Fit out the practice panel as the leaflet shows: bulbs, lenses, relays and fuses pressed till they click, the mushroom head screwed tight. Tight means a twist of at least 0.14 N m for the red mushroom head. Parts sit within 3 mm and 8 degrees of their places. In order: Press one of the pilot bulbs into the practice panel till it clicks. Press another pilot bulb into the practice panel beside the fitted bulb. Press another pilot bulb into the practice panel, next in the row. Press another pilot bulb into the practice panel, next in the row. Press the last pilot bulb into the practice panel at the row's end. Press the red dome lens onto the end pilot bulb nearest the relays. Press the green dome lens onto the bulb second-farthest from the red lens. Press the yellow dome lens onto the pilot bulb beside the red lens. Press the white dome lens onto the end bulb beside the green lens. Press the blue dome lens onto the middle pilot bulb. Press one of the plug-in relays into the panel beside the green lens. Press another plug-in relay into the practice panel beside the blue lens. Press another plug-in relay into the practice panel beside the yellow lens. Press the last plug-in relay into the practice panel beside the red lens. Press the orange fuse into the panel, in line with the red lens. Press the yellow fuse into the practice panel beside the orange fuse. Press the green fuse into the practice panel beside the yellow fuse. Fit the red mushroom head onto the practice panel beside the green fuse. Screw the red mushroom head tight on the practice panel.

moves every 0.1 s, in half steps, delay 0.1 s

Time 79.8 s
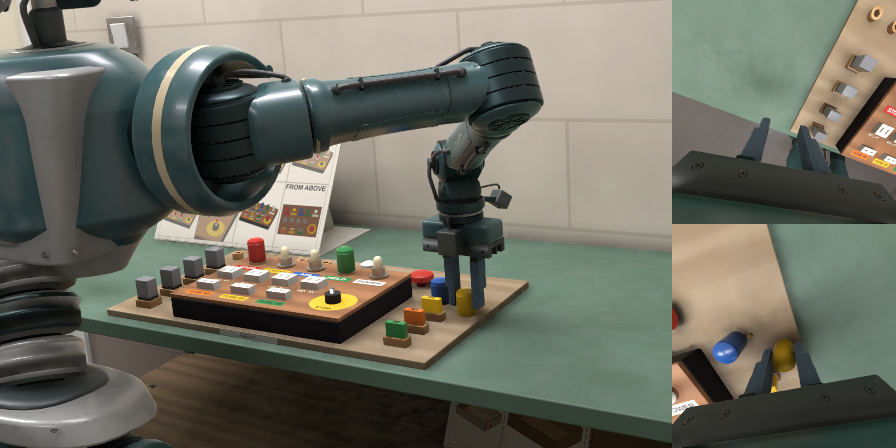C515 R540628597500600500578500438028e545540529 L395597660500600500592500461039e326550634

R500496500500500500492
R500480502
R496460504e500476494
R480440514e498468498
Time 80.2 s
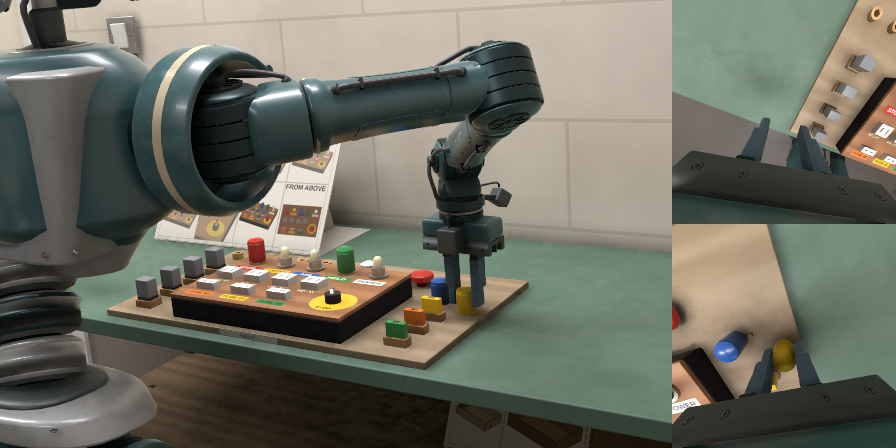C515 R540626597500600500578500438027e545539529 L395597660500600500592500461039e326550634

R462426527502500502500e494464510
R441430541502500504500e488466526 L500500500
R425442553504500506500e485476540
R413456561504500506500e479482554
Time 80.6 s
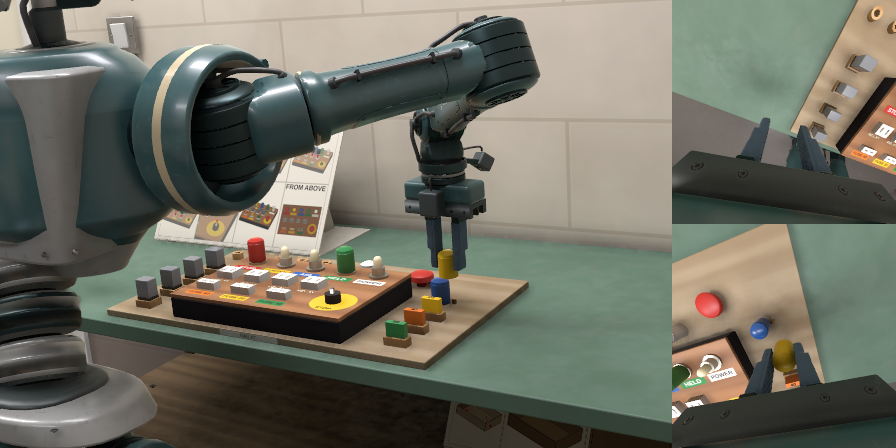C515 R534614601499600502578502438027e544532531 L395597660500600500592500461039e326550634

R409470563504500506500e475486560
R407480563506500506500e471494564
R407488565506500508500e467498564
R405494565506500508500
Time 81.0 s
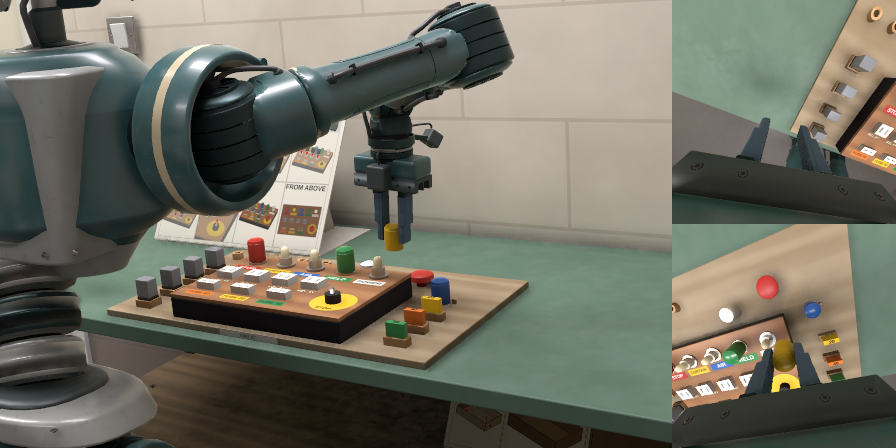C515 R513605615495600505578507438027e538529544 L395597660500600500592500461039e326550634

R407498565506500506500
R407502565506500506500
R405506565506500506500
R407510563506500506500
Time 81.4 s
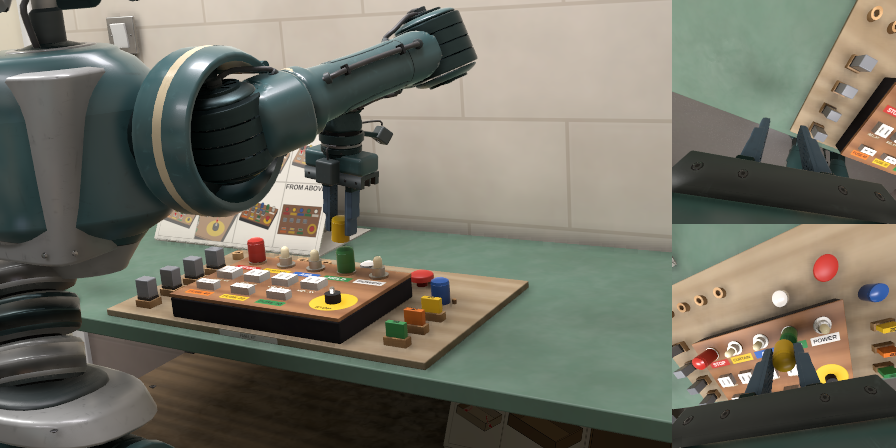C515 R492604629490599508578513438027e529531559 L395597660500600500592500461039e326550634

R415512559506500506500e443512557
R437512545506500506500
R460512529
R480508514
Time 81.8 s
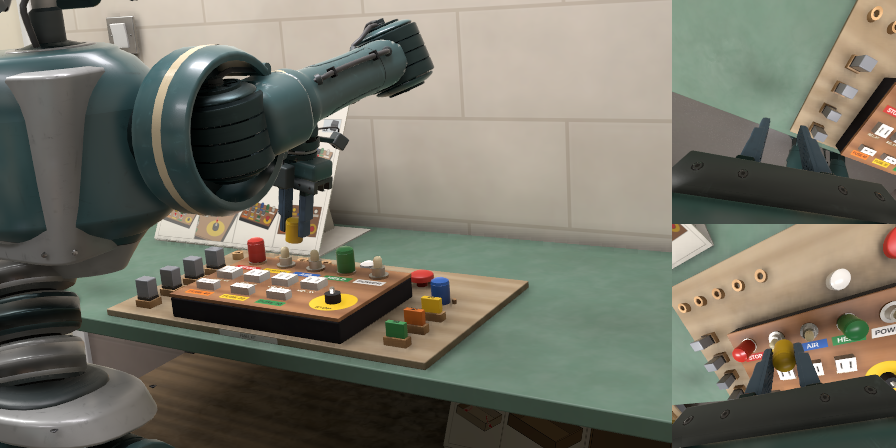C515 R475607641485598512577519439027e518534571 L395597660500600500592500461039e326550634

R492502506
hold
hold
hold
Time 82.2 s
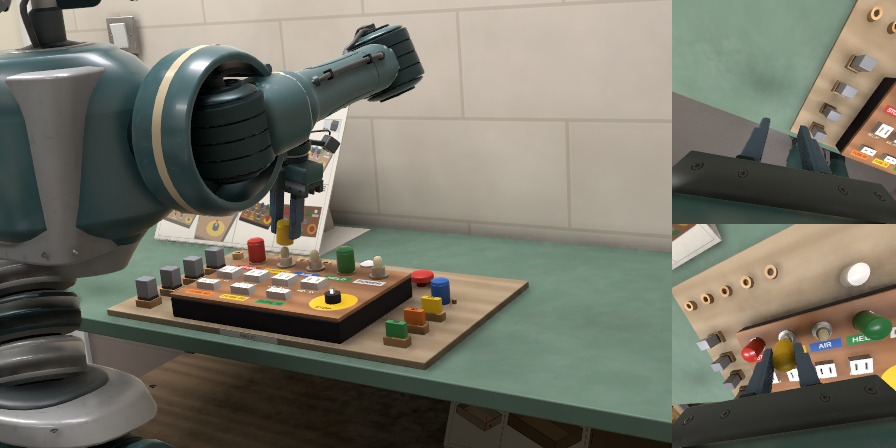C515 R472608643485598513577520439027e515535572 L395597660500600500592500461039e326550634

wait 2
R500502500
R500506498500500502500
R500510498
R500510498
R500510500
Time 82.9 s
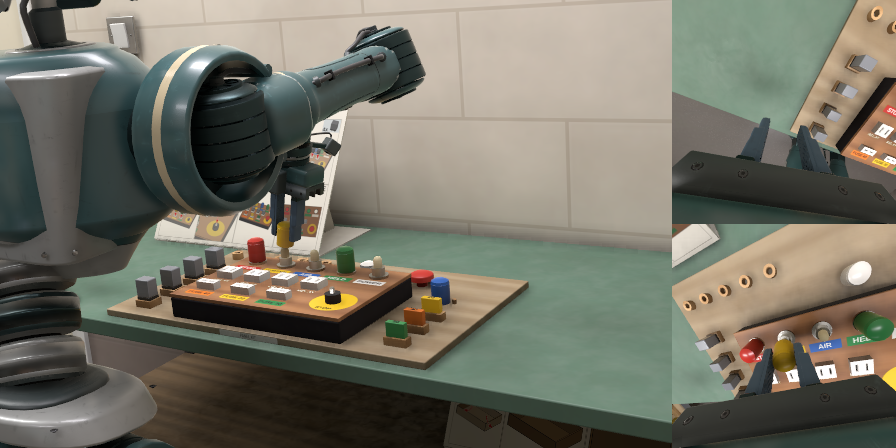C515 R472609643484598513577520439027e516536572 L395597660500600500592500461039e326550634

R500510500
R500510500
R500510500
R500508500
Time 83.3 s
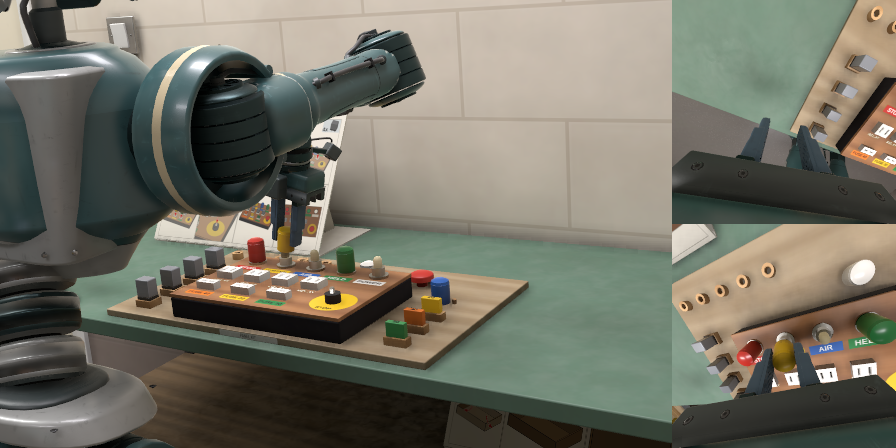C515 R472611643484598513577520439027e516537572 L395597660500600500592500461039e326550634

R500508500
R500510500
R500510500
R498508500
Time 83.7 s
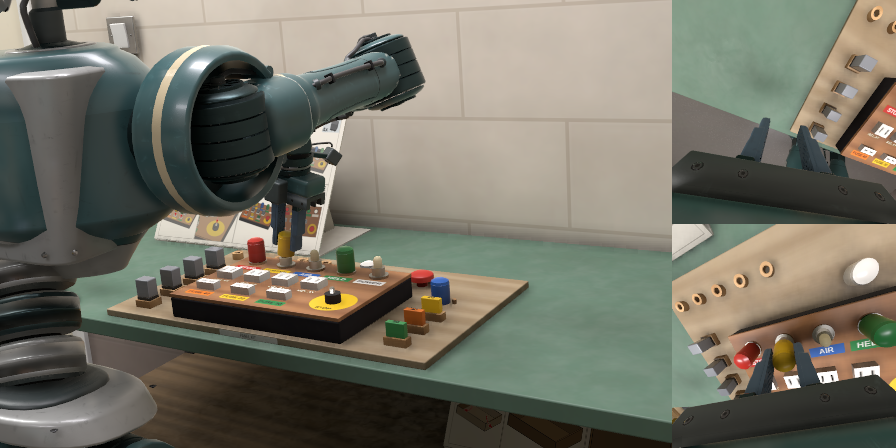C515 R472613643484598513577520439027e516538573 L395597660500600500592500461039e326550634

R496504504
R494502504498500498500
R494502504496500494500
R496504502494500490500
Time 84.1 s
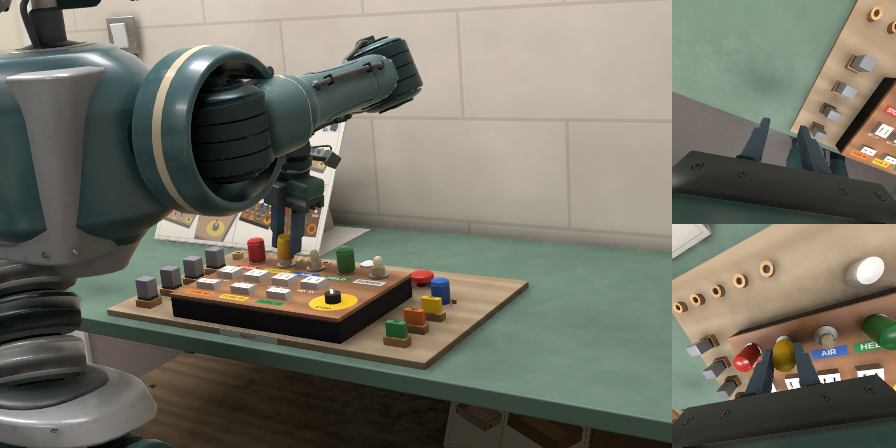C515 R471614643484598513577520439027e514539573 L395597660500600500592500461039e326550634

R498506502490500486500
R498506502488500484500
R498506502488500484500
R500508500492500488500
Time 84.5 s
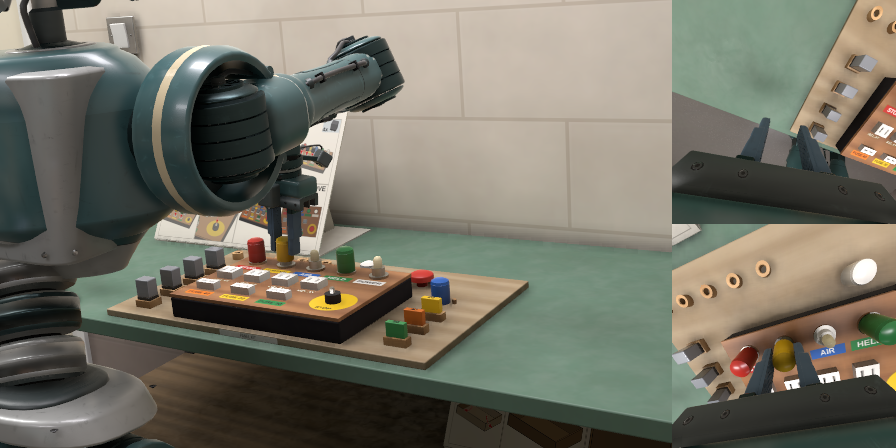C515 R471615643493600506578509438027e508539578 L395597660500600500592500461039e326550634

R500512500496500494500
R500512500
R500512500
R500516500
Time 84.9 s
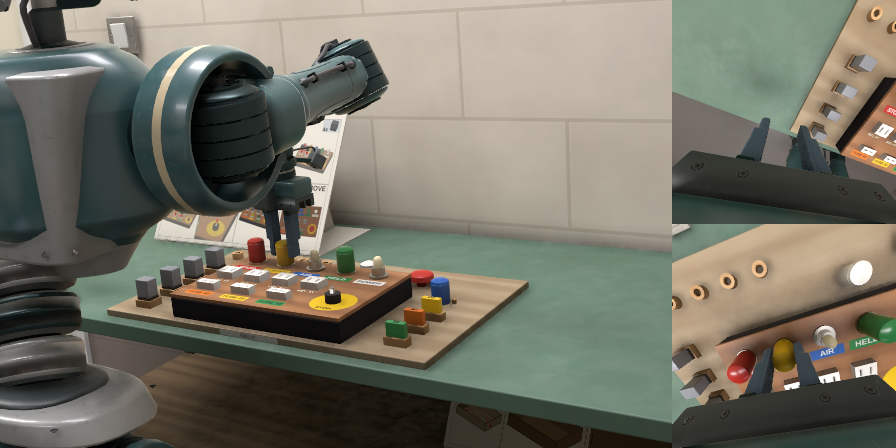C515 R471617644500600501578500438027e504539580 L395597660500600500592500461039e326550634

R500522500
R500526500
R500502502
hold
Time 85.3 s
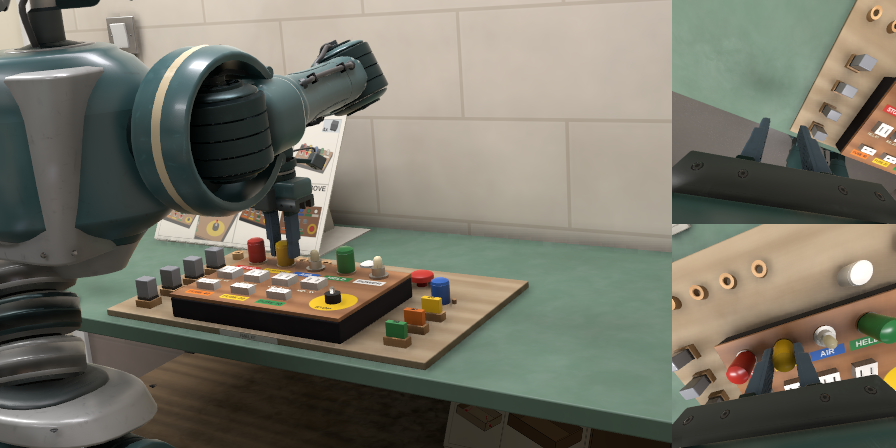C515 R471617644500600501578500437028e504540580 L395597660500600500592500461039e326550634

hold
hold
hold
hold
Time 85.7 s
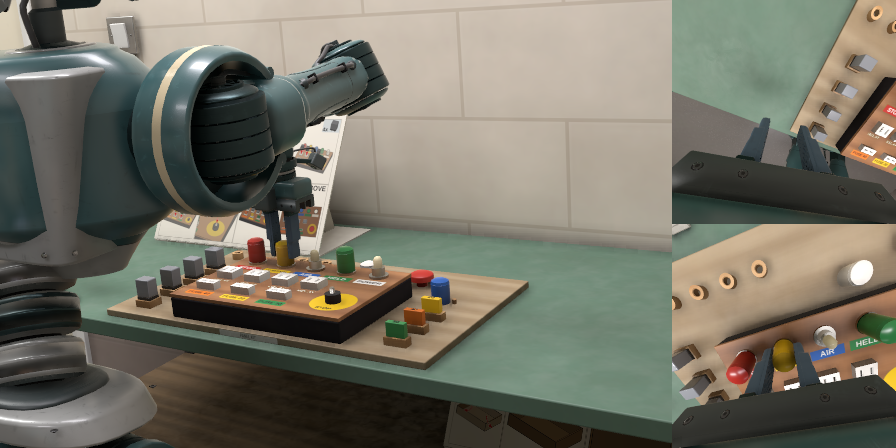C515 R471617644500600501578500438027e504540580 L395597660500600500592500461039e326550634

R500500500
R500498500
hold
hold
R500498500500500500511
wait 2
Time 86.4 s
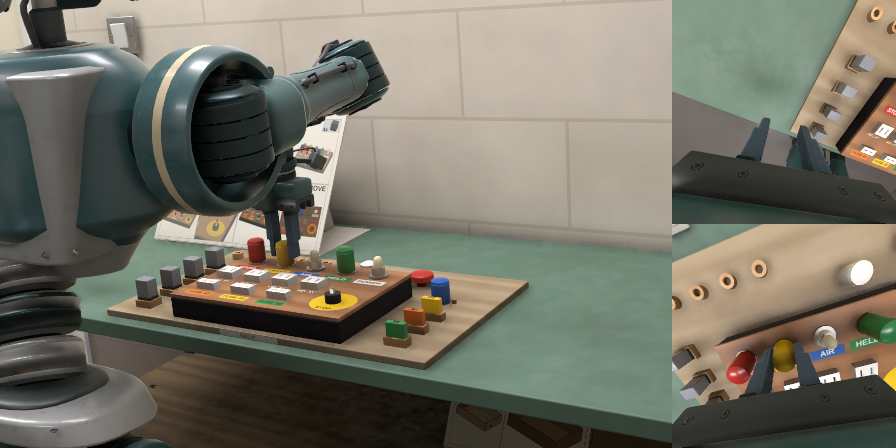C515 R471617644500600501578501438032e504540580 L395597660500600500592500461039e326550634

hold
R500492500
R500476500
R500460500
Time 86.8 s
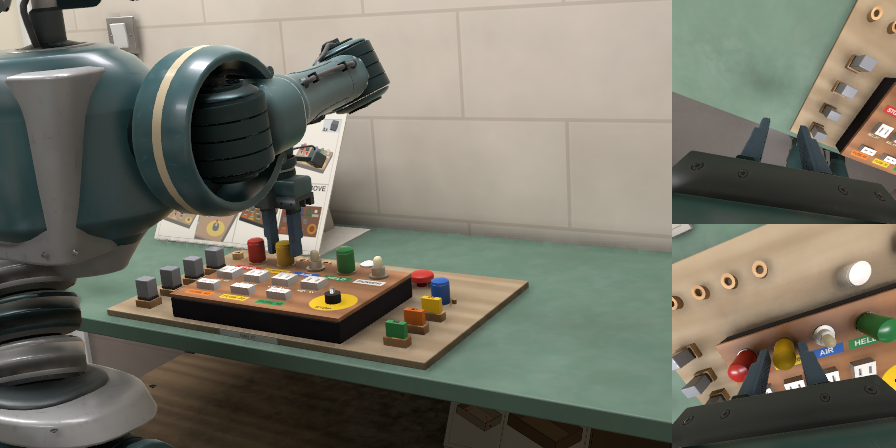C515 R471616644500600501578501438038e504539580 L395597660500600500592500461039e326550634

R500448500
R508454500
R522474498
R546500495
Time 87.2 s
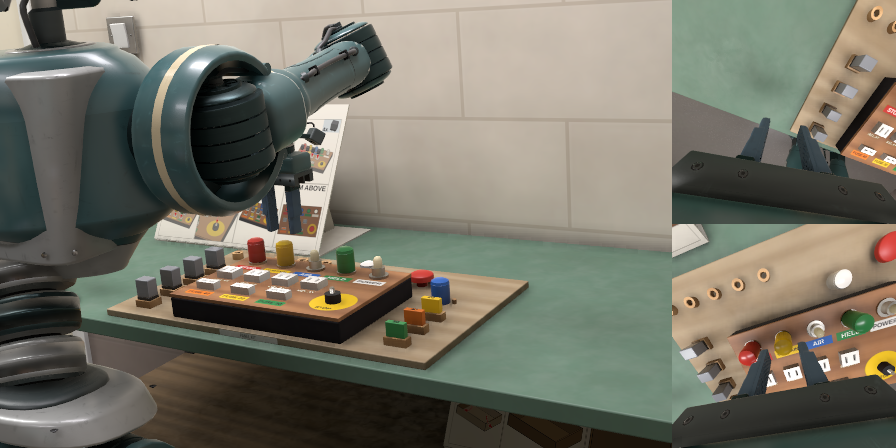C515 R472606644500600501578501438038e505534578 L395597660500600500592500461039e326550634

R570516493
R586526491
R590532491
R590536493
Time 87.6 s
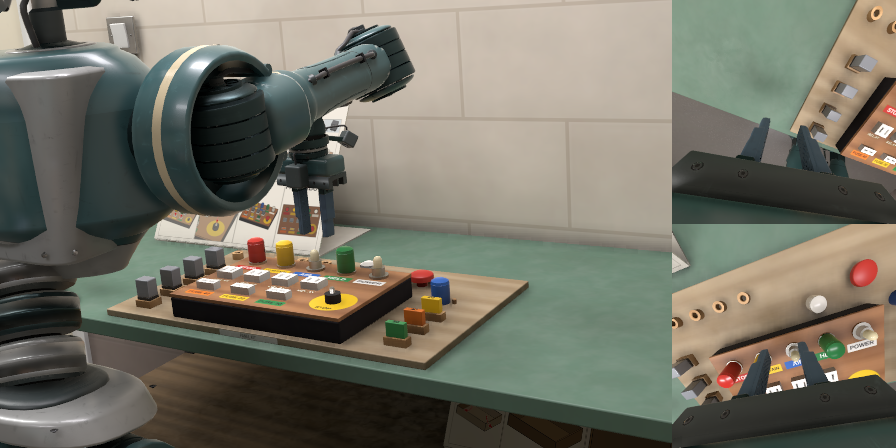C515 R487610642500600501578501438038e512535574 L395597660500600500592500461039e326550634

R584538493
R566536493
R542530495
R520522498
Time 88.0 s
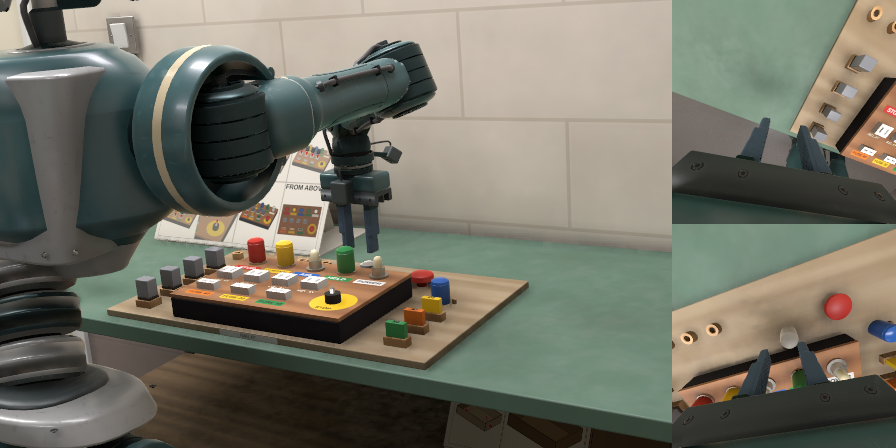C515 R503617641500600501578501438038e519541570 L395597660500600500592500461039e326550634

R508512500
hold
hold
hold
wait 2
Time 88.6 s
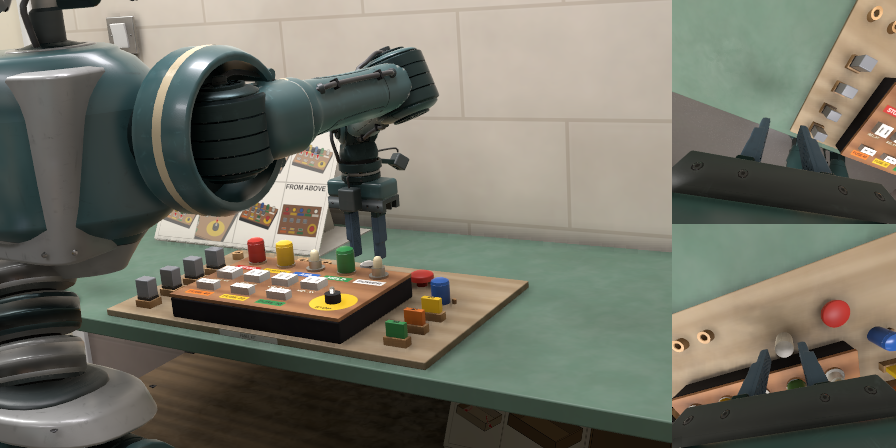C515 R505620641500600501578501438038e519543570 L395597660500600500592500461039e326550634

hold
R498512500
R498526498
R500536498
R502534500
R500526500
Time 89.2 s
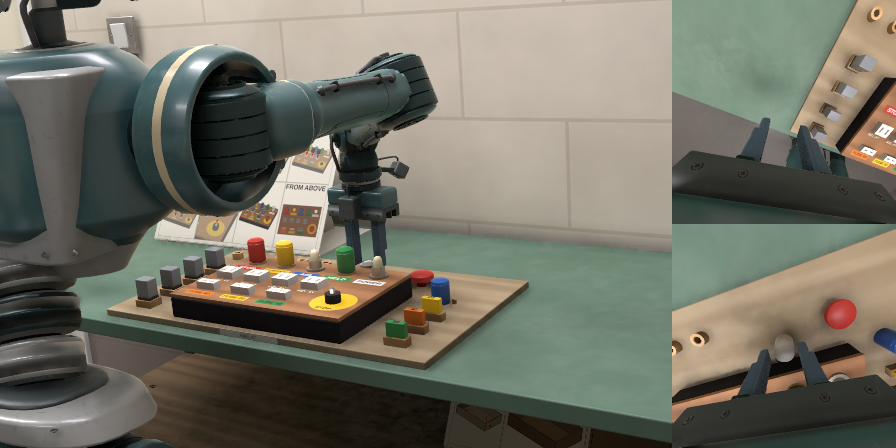C515 R505624640500600501578501437038e519545570 L395597660500600500592500461039e326550634

R500514500
hold
hold
R500500500500500500492
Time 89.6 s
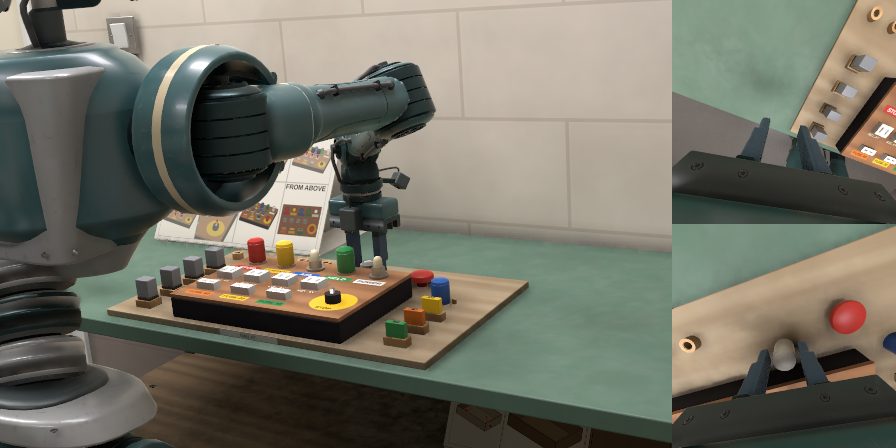C515 R505628640500600501578501438038e518547571 L395597660500600500592500461039e326550634

hold
R500500500500500500492
hold
R500500500500500500492
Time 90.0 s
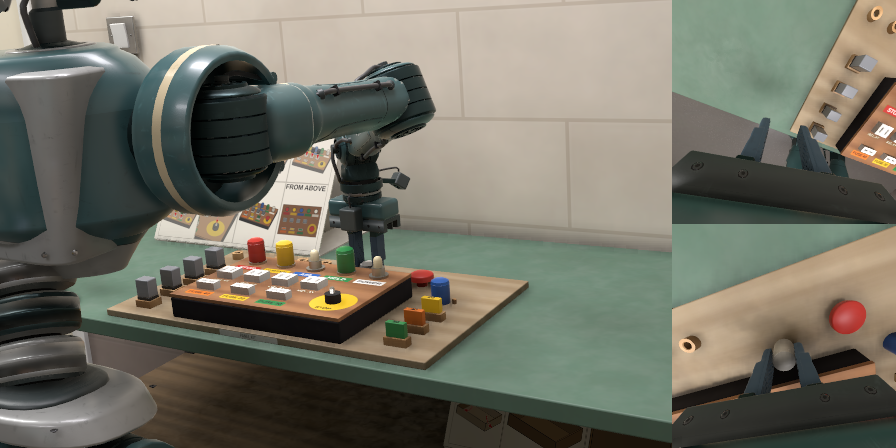C515 R505628640500600501578501438028e518547571 L395597660500600500592500461039e326550634

hold
R500498500
R500484500
R500466496500500502500e508472496
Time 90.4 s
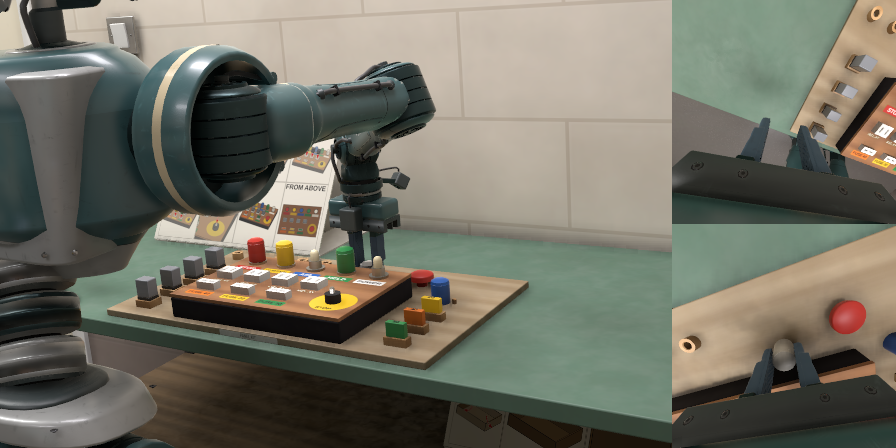C515 R505628640500600501578501438028e518547571 L395597660500600500592500461039e326550634

R502442488502500504500
R506426476504500506500
R509424456506500510500
R511434438508500512500
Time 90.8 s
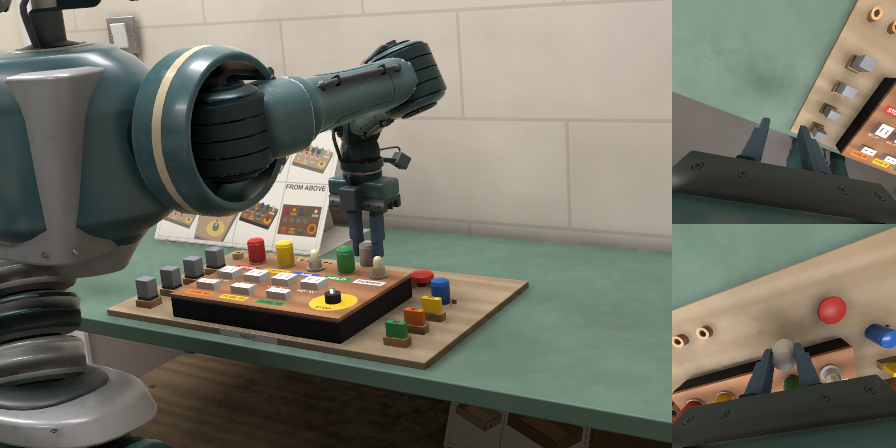C515 R505616638498600503578504438028e523539566 L395597660500600500592500461039e326550634

R513454426510500516500
R515474424510500516500
R511496440508500514500
R505510462506500508500
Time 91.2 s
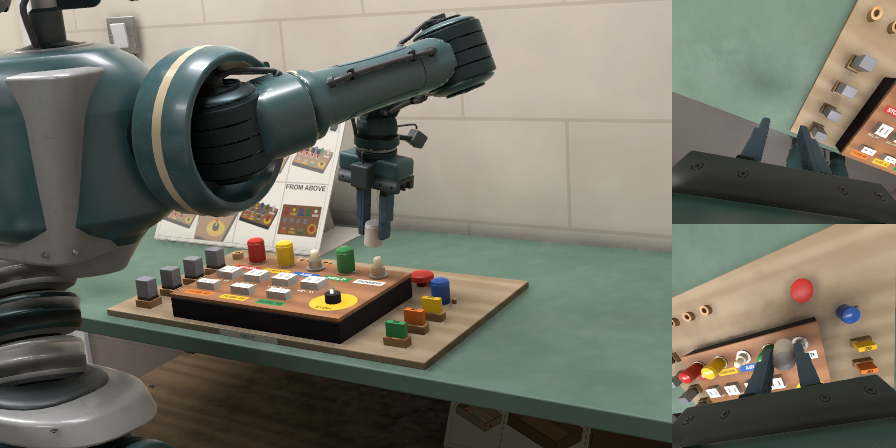C515 R508606625489599510577514438028e537533548 L395597660500600500592500461039e326550634

R502512482502500504500
R502506494
hold
hold
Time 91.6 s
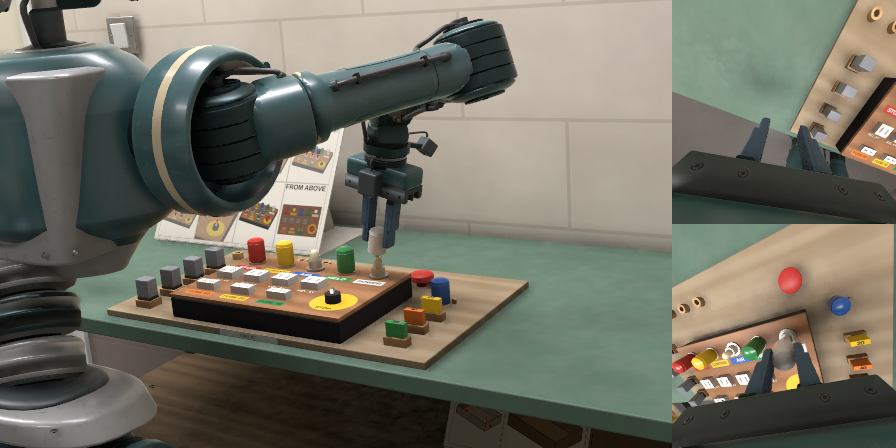C515 R509607618484598513576521439028e540534542 L395597660500600500592500461039e326550634

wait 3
R500502500
R502506500
R502510500
R500510500
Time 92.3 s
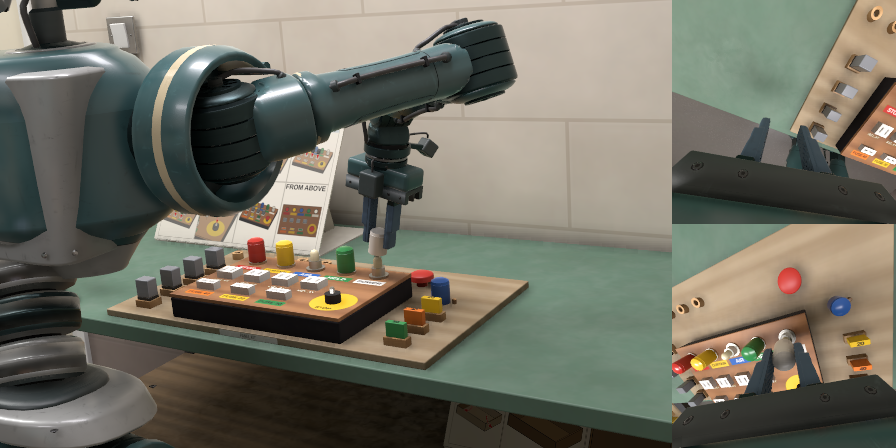C515 R509608618484598513576520439028e540534542 L395597660500600500592500461039e326550634

R500510500
R500510500
R500510500
R500510500
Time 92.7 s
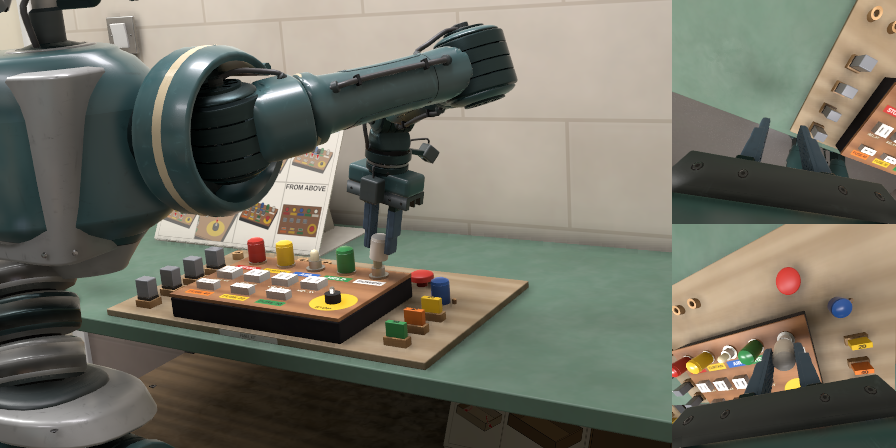C515 R510610618484598513576521439028e540536542 L395597660500600500592500461039e326550634

R500510498
R500510498
R500510500
R500510500
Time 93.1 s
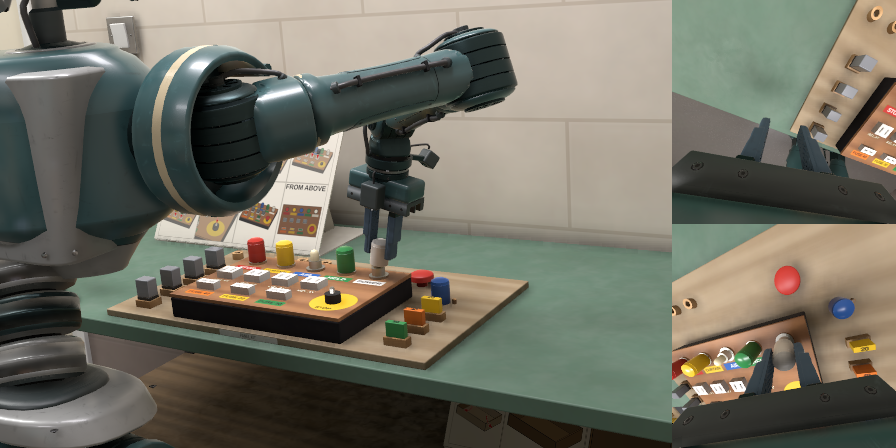C515 R510612618484598513576521439028e540537542 L395597660500600500592500461039e326550634

R498508502
R496506504
R494504504500500498500
R496502504496500494500
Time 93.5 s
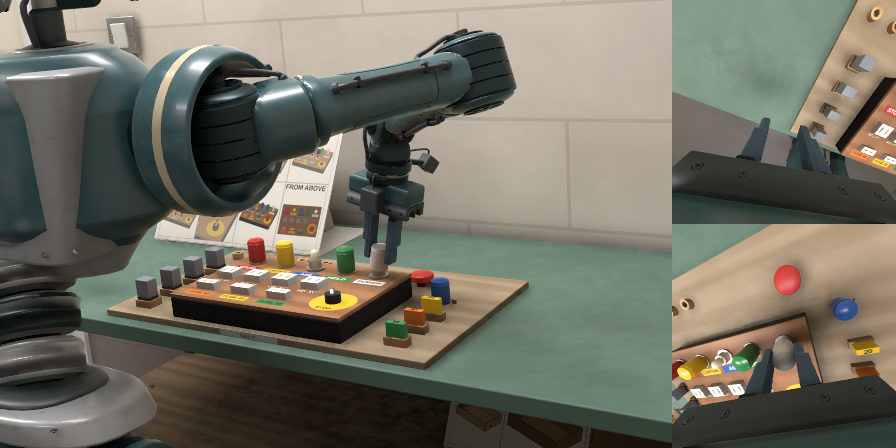C515 R509614618484598513576520439028e540537543 L395597660500600500592500461039e326550634

R496502504492500490500
R498504502490500486500
R498506502488500484500e478482534
R498508502488500486500
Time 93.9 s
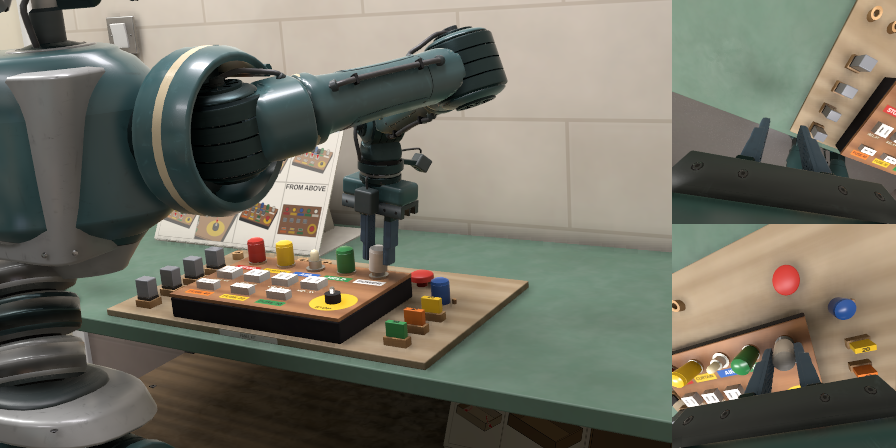C515 R509615619490599508577513438028e537536548 L395597660500600500592500461039e326550634

R500508502492500488500
R500510500496500494500
R500510500
R502514500
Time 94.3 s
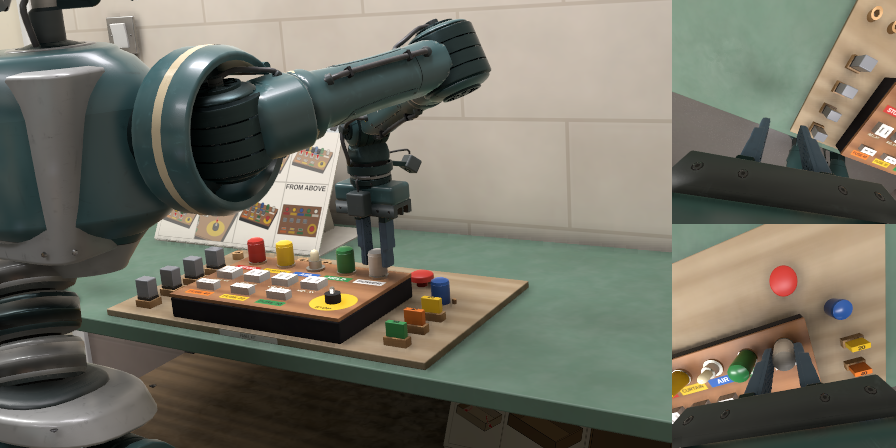C515 R508616619500600501578501438028e534534553 L395597660500600500592500461039e326550634

R502520500
R502524500
R502530498
R502500502
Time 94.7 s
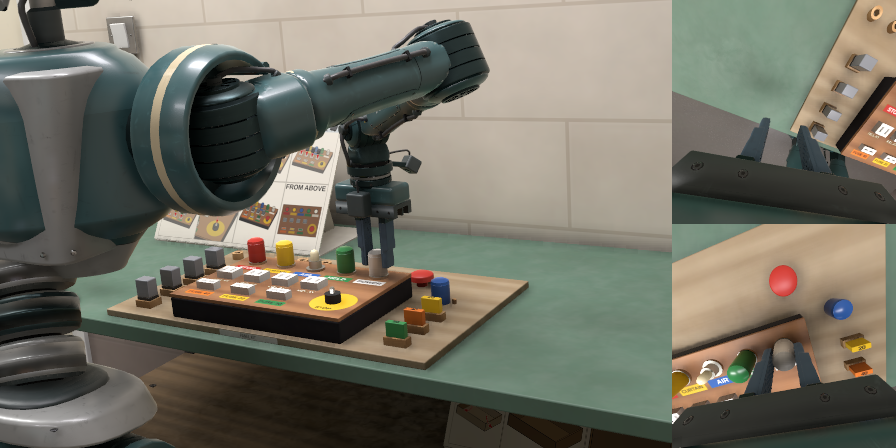C515 R508617619500600501578501437028e534535553 L395597660500600500592500461039e326550634

hold
hold
hold
hold
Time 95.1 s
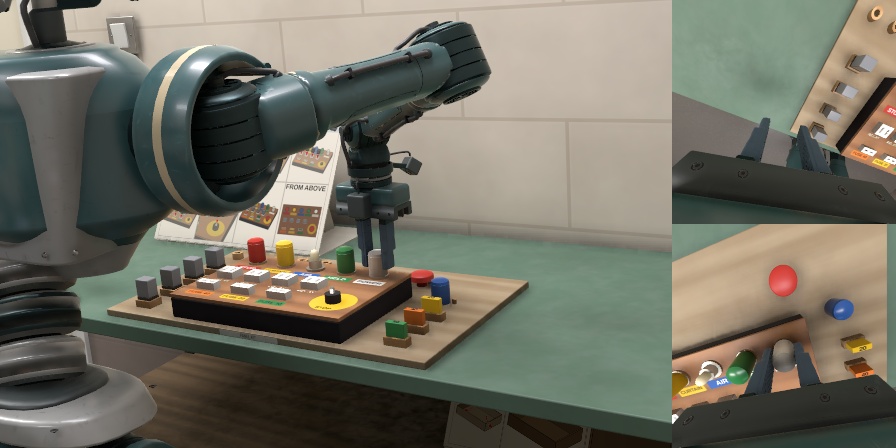C515 R508617619500600501578501437028e534535553 L395597660500600500592500461039e326550634

hold
R500496500
R500494500
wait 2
R500500500
hold
